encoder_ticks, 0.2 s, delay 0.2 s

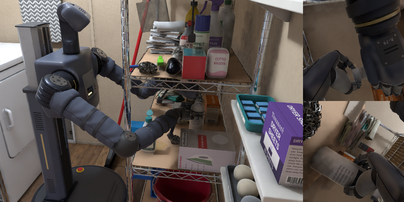R joints 62 16 -81 83 -110 11 88, 613 156 742, 85 46 -24, -49 87 -7, 63, tips 15 10 125, 21 89 126, 4 88 125, -13 87 122, -28 86 110. L joints 47 21 -44 113 -3 -91 -17, 618 157 830, 54 65 -53, -77 64 0, 18, tips 16 -24 124, 16 -67 125, 6 -45 63, -10 -42 56, -22 -42 51. Torso joints 484. Camera 551 -1037 1347, -13 90 -41, 99 15 1
2749,2228,1128,2989,795,2171,3047,63,15,10,125,21,89,126,4,88,125,-13,87,122,-28,86,110,2578,2290,1544,3330,2010,1017,1849,18,16,-24,124,16,-67,125,6,-45,63,-10,-42,56,-22,-42,51,484

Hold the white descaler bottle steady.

2749,2227,1127,2988,799,2169,3047,49,18,50,114,20,67,124,4,74,123,-12,82,122,-28,86,110,2563,2319,1555,3349,2051,1063,1827,3,18,-46,118,18,-48,119,6,-45,63,-11,-42,56,-21,-41,52,484
